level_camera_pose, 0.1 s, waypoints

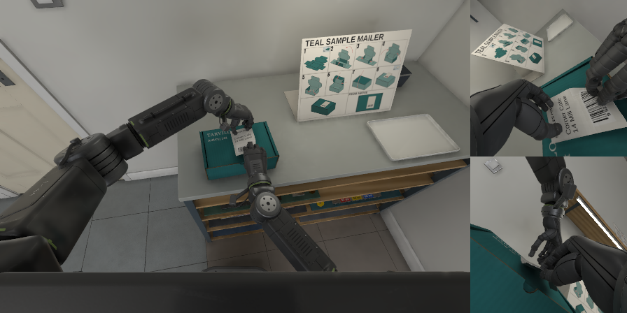R 37 543 366, -10 61 79, -9 -79 60, 0, tips 12 35 104, 17 43 105, 4 48 106, -10 40 102, -23 42 91. L 21 536 450, 0 100 0, -87 0 -49, 30, tips 12 -18 105, 18 -61 105, 4 -61 105, -10 -61 103, -23 -63 92. Base. Head 0 57. Camera 647, 0 84 54, 100 0 0
R509636342490561579491421560000t500500500i500500500m500500500r500500500l500500500 L505634362500600500413500451030t500500500i500500500m500500500r500500500l500500500 B500500500 E500500

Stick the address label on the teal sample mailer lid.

R510636342490561578491421561000t500512495i500491496m500493497r501497498 L506634363499600500413500451030t500501500m500499500 B500499500 E503499
